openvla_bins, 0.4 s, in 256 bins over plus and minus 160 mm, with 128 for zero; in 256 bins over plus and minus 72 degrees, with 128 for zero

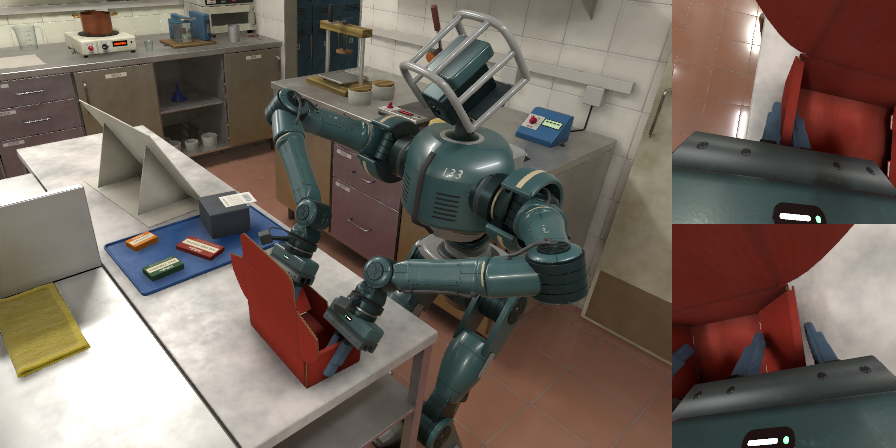R -129 172 1107, -39 91 9, -63 -34 70, 56. L -16 272 983, -51 86 9, -59 -42 69, 9. Base. Camera 751, 3 -87 -50

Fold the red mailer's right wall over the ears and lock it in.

119 132 139 126 125 140 129 128 128 128 128 128 128 17 128 128 128
